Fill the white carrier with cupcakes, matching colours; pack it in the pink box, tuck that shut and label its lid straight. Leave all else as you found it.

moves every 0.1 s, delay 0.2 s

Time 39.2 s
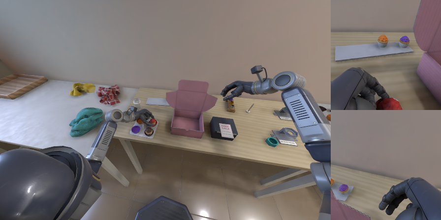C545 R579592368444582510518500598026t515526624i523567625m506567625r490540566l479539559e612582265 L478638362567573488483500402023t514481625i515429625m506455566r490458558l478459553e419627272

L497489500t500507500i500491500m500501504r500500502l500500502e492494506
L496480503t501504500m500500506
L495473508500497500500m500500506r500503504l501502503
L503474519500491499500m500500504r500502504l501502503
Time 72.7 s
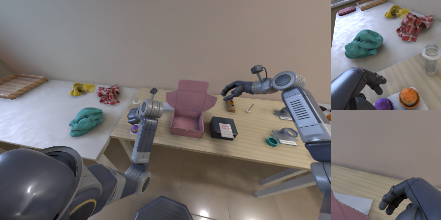C545 R579592368444582510518500598026t515526624i523567625m506567625r490540566l479539559e612582265 L465619352509593536597500477096t515511623i523395625m506402626r490460566l478461560e470631279

Lt500498501i500501501m500501500
L500500499t500486501i500510501m500512500
L500501500t500484501i500511501
L500502500t500488501i500512500m500512500e504500497
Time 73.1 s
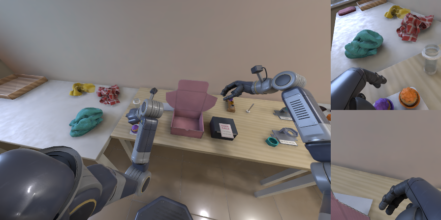C545 R579592368444582510518500598026t515526624i523567625m506567625r490540566l479539559e612582265 L465619352509593536597500477096t515511623i523396625m506397625r490460566l478461560e470631279

L499503500i500510499m500512500e506500496
L499503501i500510500m500512500e503500497
L500503501t500499498i500512500m500512500
L500503501t500494499i500512500m500512500
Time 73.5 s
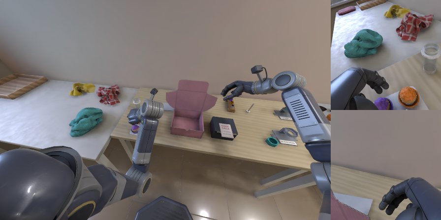C545 R579592368444582510518500598026t515526624i523567625m506567625r490540566l479539559e611582265 L465620352509593536597500477067t515496626i523412625m506413625r490460566l478461560e471631278

L500503501t500492499i500512500m500512500
L500503501t500490500i500511500m500510500
L500503501t500489500i500505500m500505500
L499503501t500489500i500504500m500503500
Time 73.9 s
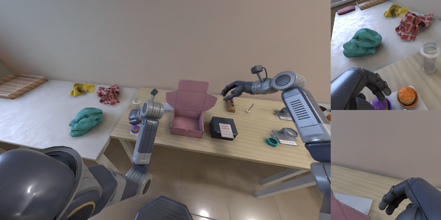C545 R579592368444582510518500598026t515526624i523567625m506567625r490540566l479539559e612582265 L465621353509593536597500477047t515490624i523427625m506429625r490460566l478461560e471632277

L499503500t500489500
L500503500t500498499i500503499m500503499
L500503501t501495499i500505499m500504499r500500498l501499498
L500503501t500499500i501500500m500501500r501500500l501500500
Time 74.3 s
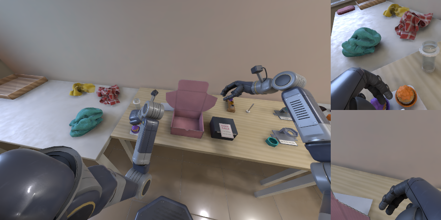C545 R579592368444582510518500598026t515526624i523567625m506567625r490540566l479539559e612582265 L465623353509593536597500477029t515477625i523432625m506433625r490460566l478461560e470632277

L500503501t500494499i500501500m500501500r500500499l501500499
L500503501t500498501i500498501m500498501r500500501l500500501
L500503501t500497500i500501500m501500500
L500504501t500500501i500499500m500498500
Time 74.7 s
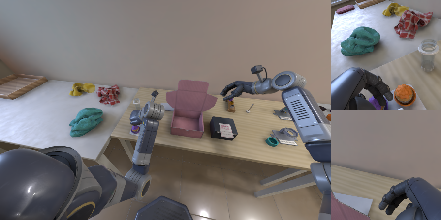C545 R579592368444582510518500598026t515526624i523567625m506567625r490540566l479539559e612582265 L466625354509593536597500477023t515473624i524435625m506435625r490460565l479461559e470632276

L499506501
L499510500t500501500
L499514500
L500515500
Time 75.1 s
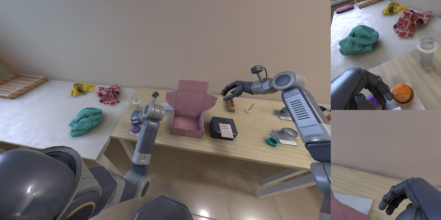C545 R579592368444582510518500598026t515526624i523567625m506567625r490540566l479539559e611582265 L466627355509593536597500477024t515473625i524434625m506433625r490460566l479461559e469633275

L500514500
L499509500
L499504499
hold
